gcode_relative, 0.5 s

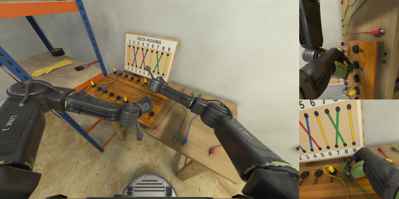R 700 -26 85, 58 42 -69, 62 -78 5, 2, tips 18 35 124, 17 59 125, 7 45 62, -10 43 56, -22 42 51. L 468 41 84, 64 33 -69, -44 90 2, 0, tips 15 -38 123, 16 -61 125, 7 -45 63, -10 -43 56, -22 -42 51. Base. Head 0 46. Camera 101 -1 526, 70 0 -72, 0 -100 0

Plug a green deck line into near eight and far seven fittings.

T1 G91 G1 X0.3 Y-0.9 Z4.5 A0.0 B0.0 C0.0 S0.0
T2 G91 G1 X0.0 Y1.2 Z-2.9 A0.0 B0.0 C0.0 S0.0
